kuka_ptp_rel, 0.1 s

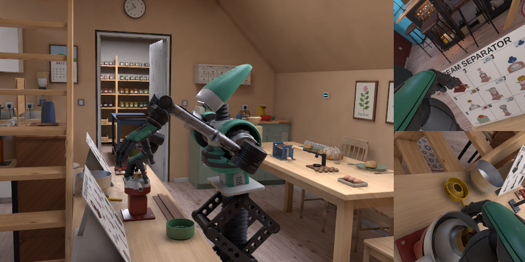R joints 126 6 -115 101 92 -92 143, 446 6 168, 0 4 -100, 59 -81 -3, 96, tips 14 -15 122, 21 110 122, 4 109 124, -13 105 122, -28 102 104. L joints 82 79 -44 109 74 -90 36, 489 392 329, 0 0 -100, -98 -20 0, 96, tips 15 12 123, 21 -106 124, 4 -106 125, -13 -107 122, -28 -104 102. Torso joints 241. Base. Camera 627 1655 598, -26 -96 -12, -96 26 2

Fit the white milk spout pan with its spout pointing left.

R: PTP_REL {A1 0.24, A2 0.09, A3 0.27, A4 -0.06, A5 0.22, A6 -0.26, A7 -0.22}
R: SET_thumb({thumb_x 0.0, thumb_y -1.1, thumb_z -0.3})
R: SET_index({index_x 0.1, index_y 0.9, index_z -0.7})
R: SET_ring({ring_x -0.1, ring_y 1.2, ring_z -0.1})
